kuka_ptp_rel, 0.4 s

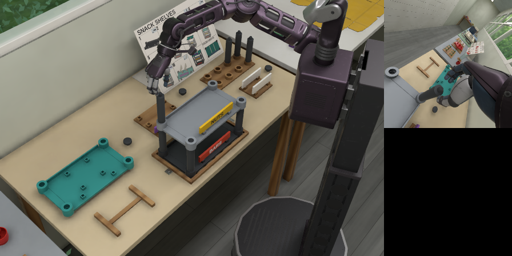R joints 116 -1 -112 60 -43 51 157, 541 166 340, 1 -1 -100, 30 95 0, 40, tips 12 13 104, 20 65 105, 6 66 106, -8 34 55, -19 34 49. Torso joints 685. Base. Camera 29 1295 1405, 23 -66 -71, -94 -34 1

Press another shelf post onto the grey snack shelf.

PTP_REL {A1 0.33, A2 0.09, A3 -0.26, A4 0.47, A5 -0.09, A6 -0.35, A7 0.74}
GRIP(40.3)
SET_little({little_x 0.2, little_y -1.0, little_z 1.3})
